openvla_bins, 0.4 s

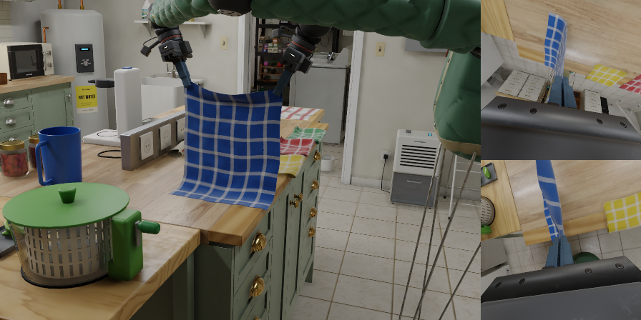R 105 -190 1305, -45 84 30, 33 -16 93, 2. L -156 -226 1391, 35 94 4, 33 -16 93, 2. Base. Camera 1400, 2 -96 -28

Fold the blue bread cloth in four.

139 142 166 124 127 129 0 139 143 166 124 127 129 0 128 128 128
